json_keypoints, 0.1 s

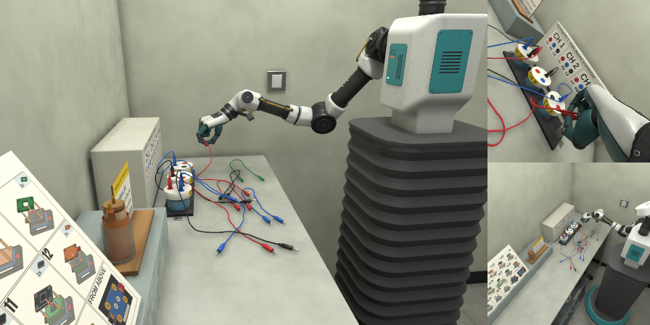R 598 -364 139, 38 -2 -92, 82 48 33, 0, tips 17 37 106, 19 57 109, 7 45 63, -10 43 56, -22 42 50. Base. Camera 614 935 512, -12 -94 -33, -99 13 0
{"arm": {"points": [551.8, -361.3, 249.8, 589.5, -368.5, 135.7, 605.8, -358.9, 142.2], "thumb": [17.3, 37.0, 106.4], "index": [18.6, 56.6, 108.5], "middle": [6.7, 45.1, 62.7], "ring": [-9.9, 42.9, 55.5], "little": [-22.1, 42.1, 50.3]}, "base": [0.0, 0.0, 0.000]}

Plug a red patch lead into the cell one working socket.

{"arm": {"points": [558.5, -344.8, 256.4, 615.0, -365.0, 152.0, 628.7, -352.1, 158.8], "thumb": [20.9, 60.5, 90.0], "index": [24.0, 33.6, 91.0], "middle": [6.7, 45.1, 62.8], "ring": [-10.1, 42.5, 55.5], "little": [-21.3, 41.3, 51.0]}, "base": [0.0, 0.1, -0.001]}
